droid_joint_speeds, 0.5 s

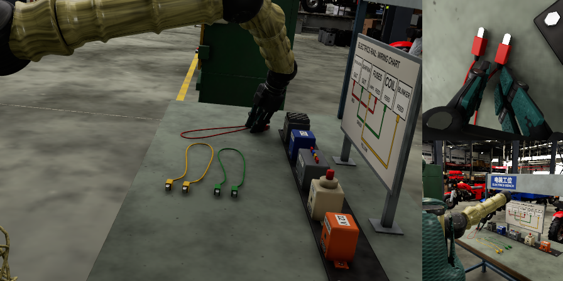R joints 130 63 19 79 -39 -51 20, 769 -646 24, 23 33 -92, -53 -75 -40, 18. Torso joints 586. Camera -772 -1000 477, 90 30 -32, 34 -94 9

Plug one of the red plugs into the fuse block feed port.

[-0.01, 0.00, 0.01, -0.01, 0.01, 0.00, -0.01, 0.84, 0.000]
